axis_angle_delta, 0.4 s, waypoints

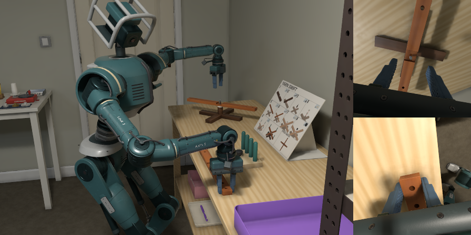R 522 -177 14, 0 -1 -100, -87 -50 0, 36. L 263 700 196, 1 0 -100, 26 97 0, 58. Base. Camera 781 -1297 659, -35 89 -31, 93 36 -3

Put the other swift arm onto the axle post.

right position: 2.2 -4.0 0.2; rotation: 0.10 0.02 -0.99 0.5; gripper: 6.0
left position: 0.0 0.0 0.0
base: 0.0 0.0 0.0
